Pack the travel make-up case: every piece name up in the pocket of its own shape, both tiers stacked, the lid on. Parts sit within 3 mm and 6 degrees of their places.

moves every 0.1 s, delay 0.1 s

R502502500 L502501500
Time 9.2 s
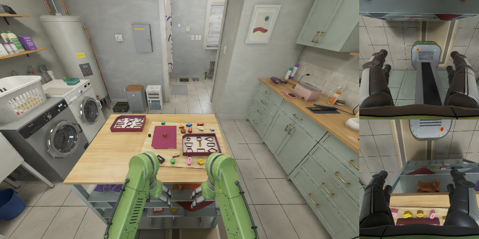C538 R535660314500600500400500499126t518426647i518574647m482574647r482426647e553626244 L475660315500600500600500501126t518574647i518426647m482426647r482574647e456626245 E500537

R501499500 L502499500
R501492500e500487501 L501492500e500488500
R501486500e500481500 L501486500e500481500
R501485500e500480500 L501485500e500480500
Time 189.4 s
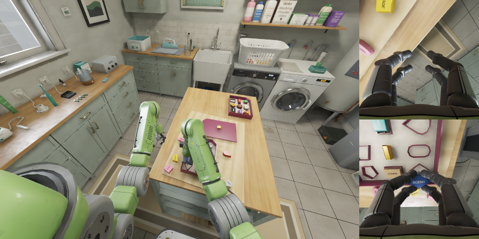C545 R516669343500600501473501404006t518489646i518511646m482512646r482488646e542630277 L468669372500600500409500459030t518523647i518477647m482477647r482523647e464630302 E515545

R501519501499501500500
R501523501
R501522502
R501520501
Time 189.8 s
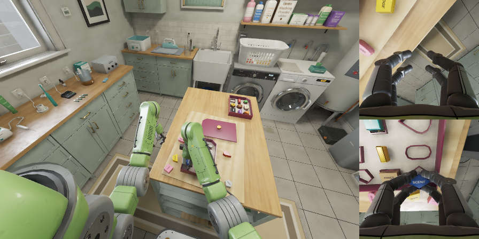C545 R516676343500600500472500404006t518489646i518511646m482512646r482488646e542632277 L468669372500600500409500459030t518523647i518477647m482477647r482523647e464630302 E515545

R501516501
R500511501
R500508502500500500500
hold
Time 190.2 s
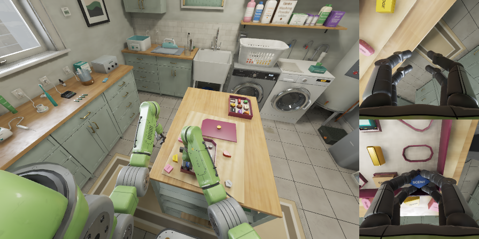C545 R516681343500600500473500404006t518489646i518511646m482512646r482488646e542635276 L468669372500600500409500459030t518523647i518477647m482477647r482523647e464630302 E515545

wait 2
Rt500501500i500499500m500498500r500502500
Rt500499500i500499500m500499500r500501500
Ri500501500m500501500r500499500
R501504502t500498500i500502500m500502500r500498500
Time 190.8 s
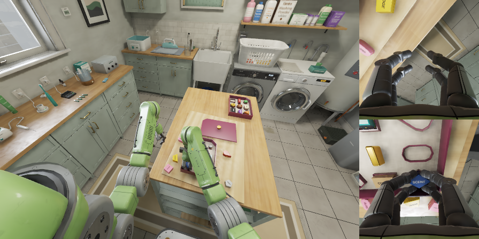C545 R516681343500600500472500404007t518488646i518511646m482512646r482487646e542635276 L468669372500600500409500459030t518523647i518477647m482477647r482523647e464630302 E515545

Rt500498500i500503500m500503500r500497500
Rt500497500i500504500m500504500r500496500
Rt500497500i500504500m500504500
Rt500498500i500504500m500504500r500496500
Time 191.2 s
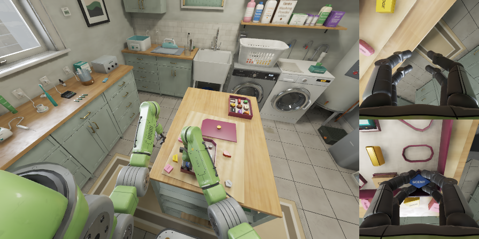C545 R516681343500600500472500404011t518486646i518512646m482514646r482485646e542635276 L468669372500600500409500459030t518523647i518477647m482477647r482523647e464630302 E515545

Ri500504501
Rm500499500r500501500
R500499502
R500494502
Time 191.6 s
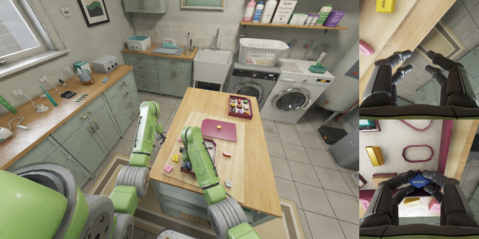C545 R516681343500600500472500404014t518484646i518514645m482517646r482482646e542635276 L468669372500600500409500459030t518523647i518477647m482477647r482523647e464630302 E515545

R501487502i500502500m500500501
R502480502t500499500i500501500r500500501
R507478502499502500500m500501500r500499500 L504502501500501500500
R514483501499504500500m500501500r500499500 L508502499500502500500
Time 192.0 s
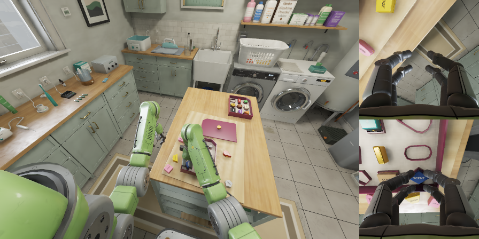C545 R516675343500600500472500404018t518484646i518517646m482516647r482484646e542633277 L468669372500600500409500459030t518523647i518477647m482477647r482523647e464630302 E515545

R526491499500506500500r500499500 L517502494500505500500
R539498498500509500500 L529503489500509501500
R551502497500511500500 L540503483500512501500
R560503497499513500500 L547502480500514501500
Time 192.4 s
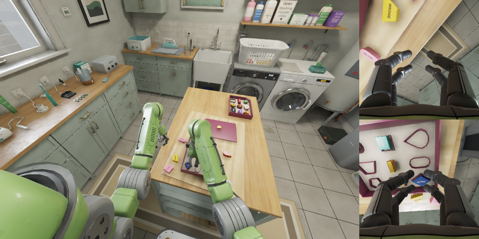C545 R526669342500600500464500407019t518483646i518517646m482517646r482483646e546631275 L474669369500600500406500466030t518523647i518477647m482477647r482523647e466630299 E515545

R564503497499515499500 L547503480499513500500
R566503497500515499500 L541503483499510500500
R564503497500514499500 L529506488499507500500
R561504497500513500500 L518508494
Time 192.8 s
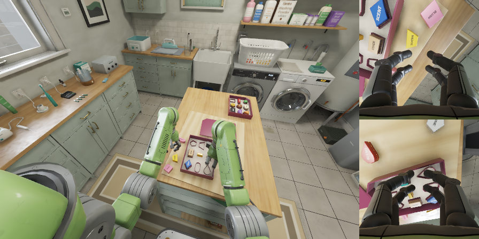C545 R550669340500600500447500416019t518483646i518517646m482517646r482483646e554632272 L491669361499600500402499483030t518523647i518477647m482477647r482523647e471631295 E515545

R553503498500511499500 L509510498500501499500
R543503499499507499500 L504508501
R531503500499504499500 L502506502
R519503501
